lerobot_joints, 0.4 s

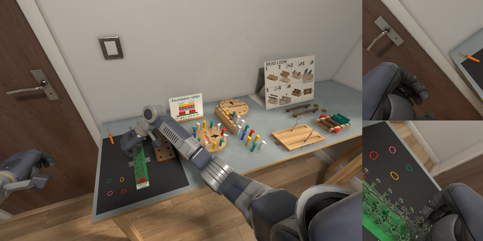R joints -1 54 -32 59 55 -83 -69, 571 40 49, 20 0 -98, -11 99 -2, 6, tips 15 35 124, 21 56 125, 3 55 125, -12 54 121, -27 53 109. L joints 75 44 -65 124 34 -76 20, 489 287 171, 34 0 -94, -94 0 -34, 21, tips 15 -29 124, 21 -65 126, 4 -65 126, -12 -65 122, -27 -67 109. Torso joints 467. Base. Camera 114 -25 597, 72 -24 -65, -32 -95 0
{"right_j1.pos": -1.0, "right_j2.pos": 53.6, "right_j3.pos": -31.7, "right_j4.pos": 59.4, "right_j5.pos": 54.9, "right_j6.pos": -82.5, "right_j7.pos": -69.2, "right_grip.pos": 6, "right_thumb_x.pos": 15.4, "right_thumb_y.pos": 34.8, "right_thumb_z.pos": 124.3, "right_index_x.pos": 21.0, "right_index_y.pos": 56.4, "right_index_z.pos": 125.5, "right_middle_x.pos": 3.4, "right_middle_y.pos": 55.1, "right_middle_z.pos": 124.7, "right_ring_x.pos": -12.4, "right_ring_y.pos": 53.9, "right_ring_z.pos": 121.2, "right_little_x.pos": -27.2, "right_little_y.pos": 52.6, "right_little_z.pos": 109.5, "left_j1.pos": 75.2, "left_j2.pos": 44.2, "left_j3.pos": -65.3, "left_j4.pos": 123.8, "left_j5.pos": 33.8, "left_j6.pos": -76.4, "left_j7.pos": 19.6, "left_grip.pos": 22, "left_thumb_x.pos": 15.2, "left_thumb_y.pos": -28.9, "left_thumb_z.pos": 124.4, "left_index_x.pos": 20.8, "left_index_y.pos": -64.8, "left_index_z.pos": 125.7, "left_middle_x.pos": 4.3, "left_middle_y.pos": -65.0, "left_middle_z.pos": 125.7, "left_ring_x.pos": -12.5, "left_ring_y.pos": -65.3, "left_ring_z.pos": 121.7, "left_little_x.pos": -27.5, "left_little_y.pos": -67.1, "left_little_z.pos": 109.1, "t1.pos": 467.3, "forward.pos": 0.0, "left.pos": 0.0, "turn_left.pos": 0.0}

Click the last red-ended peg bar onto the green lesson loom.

{"right_j1.pos": 0.5, "right_j2.pos": 51.1, "right_j3.pos": -28.7, "right_j4.pos": 58.9, "right_j5.pos": 58.8, "right_j6.pos": -80.8, "right_j7.pos": -72.2, "right_grip.pos": 0, "right_thumb_x.pos": 14.9, "right_thumb_y.pos": 50.3, "right_thumb_z.pos": 119.1, "right_index_x.pos": 20.0, "right_index_y.pos": 47.0, "right_index_z.pos": 122.4, "right_middle_x.pos": 3.8, "right_middle_y.pos": 51.8, "right_middle_z.pos": 122.9, "right_ring_x.pos": -12.2, "right_ring_y.pos": 52.9, "right_ring_z.pos": 120.8, "right_little_x.pos": -27.3, "right_little_y.pos": 52.5, "right_little_z.pos": 109.5, "left_j1.pos": 75.1, "left_j2.pos": 44.2, "left_j3.pos": -65.3, "left_j4.pos": 123.8, "left_j5.pos": 33.8, "left_j6.pos": -76.4, "left_j7.pos": 19.6, "left_grip.pos": 22, "left_thumb_x.pos": 15.4, "left_thumb_y.pos": -28.3, "left_thumb_z.pos": 124.4, "left_index_x.pos": 20.7, "left_index_y.pos": -65.6, "left_index_z.pos": 125.7, "left_middle_x.pos": 4.3, "left_middle_y.pos": -64.9, "left_middle_z.pos": 125.7, "left_ring_x.pos": -12.5, "left_ring_y.pos": -65.4, "left_ring_z.pos": 121.7, "left_little_x.pos": -28.1, "left_little_y.pos": -67.5, "left_little_z.pos": 109.1, "t1.pos": 467.3, "forward.pos": -0.1, "left.pos": 0.0, "turn_left.pos": 0.0}
